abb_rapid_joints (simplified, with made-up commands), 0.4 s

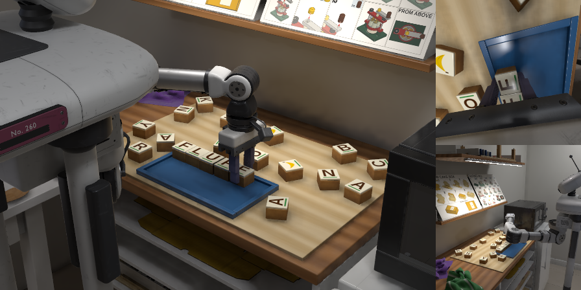R joints -55 97 81 124 79 93 22, 632 -54 887, 0 -1 -100, -100 3 0, 39. Torso joints 552. Base. Camera -408 -843 1624, 69 57 -45, 64 -77 0
MoveAbsJ [-55.2,97.3,81.1,123.6,78.9,92.5,22.2], v10, fine, tool0;
g_MoveTo 39.3;
Set_torso [551.8];
Set_base [0.0,0.0,0.0];

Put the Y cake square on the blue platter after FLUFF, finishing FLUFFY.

MoveAbsJ [-55.2,97.5,80.8,123.4,78.6,92.7,22.3], v10, fine, tool0;
g_MoveTo 48.3;
Set_base [-0.1,0.0,0.0];
